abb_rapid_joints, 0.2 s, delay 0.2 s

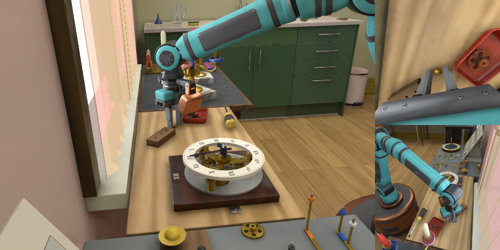R joints 1 21 92 0 67 -148, 844 -18 16, 0 0 -100, -55 -83 0, 27. Camera 548 897 417, 24 -89 -39, -97 -25 -3
MoveAbsJ [1.3,21.2,91.8,-0.2,66.7,-147.8], vmax, fine, tool0;
g_MoveTo 27.1;

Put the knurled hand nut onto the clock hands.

MoveAbsJ [1.5,21.2,92.0,0.3,66.4,-148.2], vmax, fine, tool0;
g_MoveTo 0.1;
